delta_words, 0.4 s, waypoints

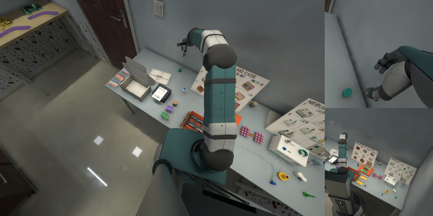R 168 605 751, 0 100 3, -2 -3 100, 48, tips 15 15 125, 24 78 125, 6 78 125. Base. Camera 822, 0 92 40, 100 0 0

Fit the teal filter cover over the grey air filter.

R down 161 tipaway 0 open 1t500500500i500500500m500500500 B500500500
